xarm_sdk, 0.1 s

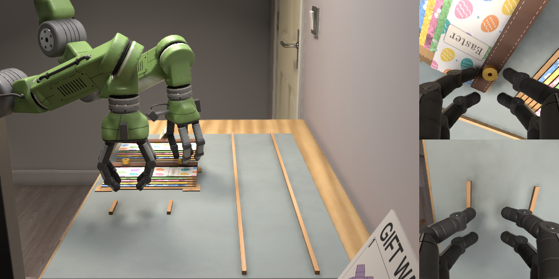R 451 -263 884, 0 0 -100, 96 28 0, 32, tips 18 -24 147, 18 23 146, -18 23 146, -18 -23 146. L 511 3 854, 8 6 -100, -62 78 0, 32, tips 19 24 146, 18 -23 147, -18 -19 145, -18 19 145. Base. Camera 814 -1230 1289, -19 94 -30, 98 19 -1
right.set_servo_cartesian([451.5, -262.7, 883.8, -179.9, 0.2, 106.2])
right.set_gripper_position(213)
right.move_thumb(18.4, -24.1, 146.9)
right.move_index(18.4, 23.5, 146.1)
right.move_middle(-18.4, 23.4, 146.2)
right.move_ring(-18.4, -23.4, 146.3)
left.set_servo_cartesian([510.6, 2.8, 853.7, -179.9, 5.7, -141.4])
left.set_gripper_position(214)
left.move_thumb(19.0, 24.5, 146.2)
left.move_index(18.4, -23.2, 146.6)
left.move_middle(-18.4, -19.1, 145.4)
left.move_ring(-18.4, 19.3, 145.4)
base.move(0.0, 0.0, 0.0)

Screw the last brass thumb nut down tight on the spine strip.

right.set_servo_cartesian([451.6, -262.6, 883.8, -179.9, 0.3, 106.2])
right.set_gripper_position(212)
right.move_thumb(18.4, -24.5, 146.5)
right.move_index(18.4, 23.2, 145.9)
right.move_middle(-18.4, 23.5, 146.1)
right.move_ring(-18.4, -23.1, 146.3)
left.set_servo_cartesian([510.6, 3.1, 854.3, -179.9, 5.7, -141.4])
left.set_gripper_position(211)
left.move_thumb(18.6, 23.9, 146.3)
left.move_index(18.4, -24.4, 146.7)
left.move_middle(-18.4, -22.5, 146.0)
left.move_ring(-18.4, 22.5, 146.1)
base.move(-0.1, 0.1, 0.0)
